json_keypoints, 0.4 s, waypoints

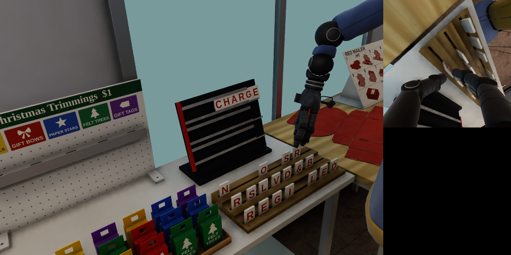R 556 -397 94, 5 34 -94, -63 74 24, 30, tips 0 -12 177, 15 19 178, -15 62 178. Camera 78 490 627, 69 -58 -43, -67 -74 -9
{"arm": {"points": [550.1, -438.2, 206.9, 571.4, -415.7, 88.3, 539.9, -378.6, 100.3], "thumb": [0.0, -12.0, 176.9], "index": [15.2, 18.9, 177.9], "middle": [-15.2, 62.4, 178.2]}}

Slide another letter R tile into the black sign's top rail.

{"arm": {"points": [547.5, -437.5, 183.2, 570.1, -416.0, 64.7, 538.5, -378.8, 76.0], "thumb": [0.0, -12.6, 177.2], "index": [15.2, 18.8, 178.0], "middle": [-15.2, 62.5, 178.1]}}
